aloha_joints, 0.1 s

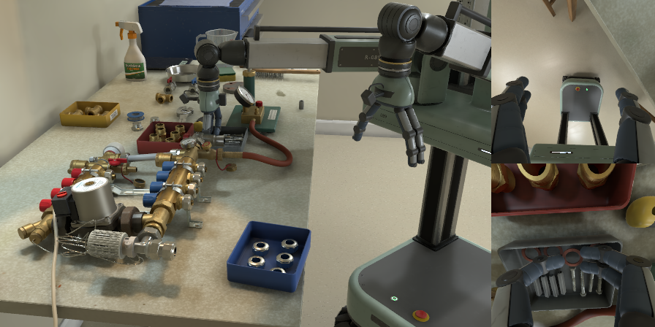R joints 26 93 198 0 -94 109, 603 -439 775, -1 0 -100, -71 -71 0, 20, tips 0 -20 130, 12 17 130, -12 17 130. L joints -6 111 114 0 -111 96, 546 116 929, 0 0 -100, 0 -100 0, 126, tips 0 75 145, 12 -74 147, -12 -74 147. Torso joints 472. Camera 1353 737 1361, -54 -73 -43, -80 60 -1
[-0.108, 1.938, 0.114, 0.000, -1.937, 1.679, 1.00, 0.000, 0.075, 0.145, 0.012, -0.074, 0.147, -0.012, -0.074, 0.147, 0.451, 1.632, 0.198, -0.002, -1.641, 1.906, 0.16, 0.000, -0.020, 0.130, 0.012, 0.017, 0.130, -0.012, 0.017, 0.130, 0.472]

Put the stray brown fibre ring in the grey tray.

[-0.108, 1.938, 0.114, 0.000, -1.937, 1.679, 1.00, 0.000, 0.075, 0.145, 0.012, -0.074, 0.147, -0.012, -0.074, 0.147, 0.452, 1.622, 0.198, -0.002, -1.631, 1.906, 0.04, 0.000, -0.017, 0.128, 0.012, 0.015, 0.129, -0.012, 0.015, 0.129, 0.472]
